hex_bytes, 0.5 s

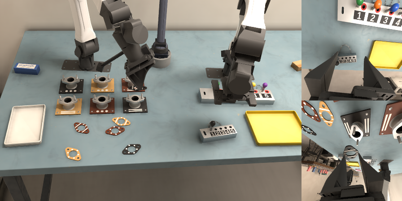R 0 687 806, 54 82 -20, 0 23 97, 37. L 294 681 756, 2 100 4, 100 -2 -4, 75. Camera 793, 4 68 73, 100 -6 0

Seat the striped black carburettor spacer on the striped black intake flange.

8D18C18477657FE6F8A30800800800800800800000
